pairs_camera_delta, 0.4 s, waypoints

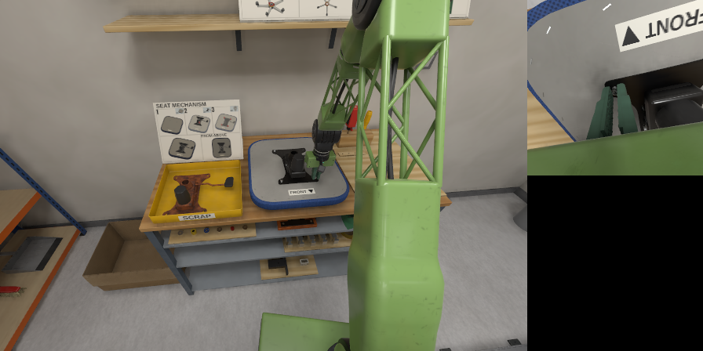R 227 14 951, 0 72 69, -99 8 -8, 10. Base. Camera 1534, 0 -72 -69

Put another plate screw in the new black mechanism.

position x=+0 y=+2 z=+2 rotation rx=+0.1 ry=+0.0 rz=+0.0 grip=-10 | base forward=+0 left=+0 turn_left=+0.0
